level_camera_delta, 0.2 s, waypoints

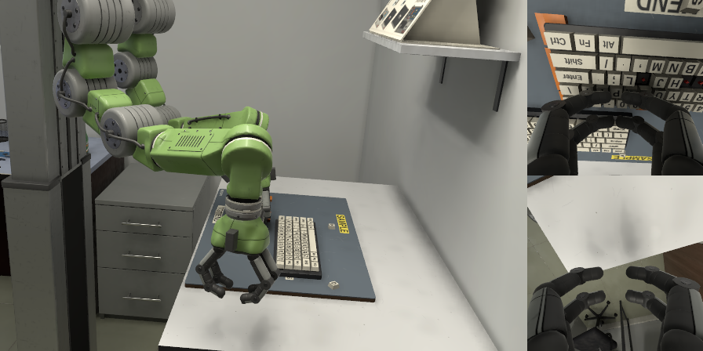R -15 480 800, -2 100 -5, 95 0 -33, 28, tips 18 -22 131, 18 22 131, -18 22 131, -18 -22 131. L 29 538 1298, 16 99 -1, 1 0 100, 11, tips 18 15 131, 18 -13 131, -18 -8 129, -18 9 129. Base. Camera 575, 2 31 95, 100 -7 0

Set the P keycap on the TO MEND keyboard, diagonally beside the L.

R500500500500500500499t500500500i500500500m500500500r500500500 L501498500500500500506t500502500i500496500m500493501r500506501 B500500500
